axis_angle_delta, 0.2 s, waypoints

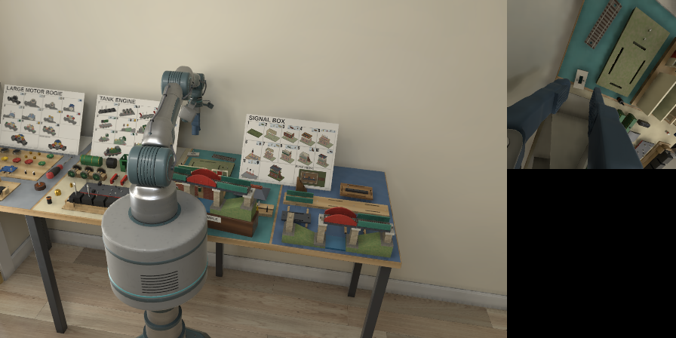R 723 -213 137, -11 3 -99, -97 22 11, 36. Base. Camera -1202 -16 1102, 83 -21 -52, -22 -97 5

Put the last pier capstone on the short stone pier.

position: 0.0 0.0 -5.3; rotation: -0.60 -0.80 -0.01 0.3
base: 0.0 0.0 0.0
